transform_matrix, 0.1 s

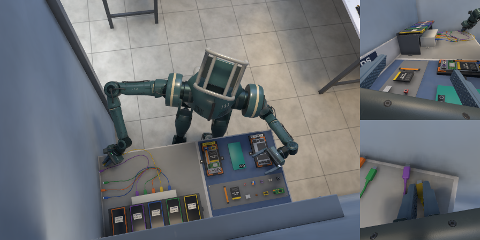R 442 -556 867, 51 -54 -67, -73 -69 1, 11. L 349 320 1000, 55 -83 -7, -80 -50 -35, 110. Base. Camera 690 -162 2515, -33 0 -94, -13 99 5
right matrix: 0.466 -0.725 0.507 0.442 -0.482 -0.689 -0.542 -0.556 0.742 0.008 -0.670 0.867; gripper: 0.011
left matrix: -0.256 -0.795 0.550 0.349 -0.247 -0.496 -0.832 0.320 0.935 -0.349 -0.070 1.000; gripper: 0.110
base: 0.000 0.000 0.000

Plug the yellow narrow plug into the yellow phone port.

right matrix: 0.479 -0.707 0.521 0.438 -0.469 -0.707 -0.528 -0.546 0.742 0.008 -0.670 0.901; gripper: 0.000
